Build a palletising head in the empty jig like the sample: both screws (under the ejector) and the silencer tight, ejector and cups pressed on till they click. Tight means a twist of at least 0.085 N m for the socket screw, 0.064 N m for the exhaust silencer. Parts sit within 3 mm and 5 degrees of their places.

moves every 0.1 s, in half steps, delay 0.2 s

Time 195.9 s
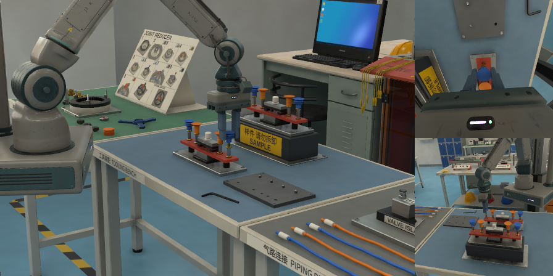C515 R513623700500600500417500444030e446509709

R500510500
R500512500
R500510500
R500500500
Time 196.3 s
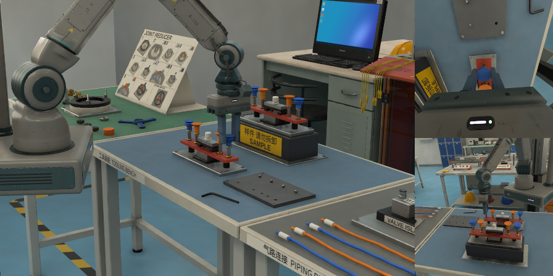C515 R513625700500600500417500444030e447510709

hold
hold
hold
hold
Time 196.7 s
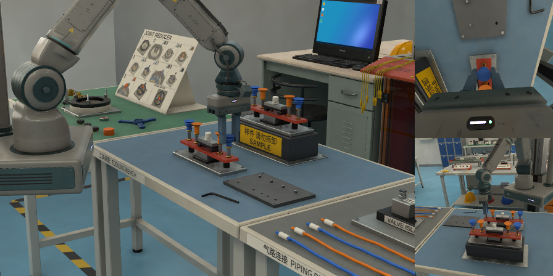C515 R513625700500600500417500444030e447510709

hold
R499506498
R499510498
R499514498
R500518500
R500520500
R500516500
